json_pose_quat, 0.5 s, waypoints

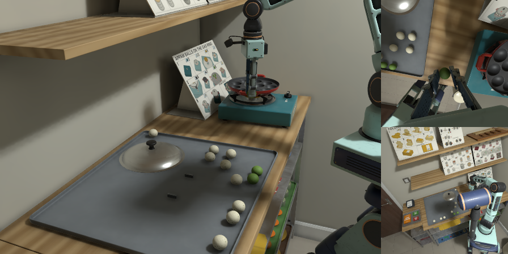R 457 148 193, -1 0 -100, 84 -54 0, 32. Base. Camera -445 1084 595, 74 -55 -39, -60 -80 -2
{"arm": {"position": [0.457, 0.148, 0.193], "rotation": [0.001, -0.877, -0.481, 0.003], "gripper": 0.032}, "base": [0.000, 0.000, 0.000]}

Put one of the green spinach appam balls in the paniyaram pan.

{"arm": {"position": [0.574, -0.007, 0.194], "rotation": [-0.001, -0.887, -0.462, 0.003]}}
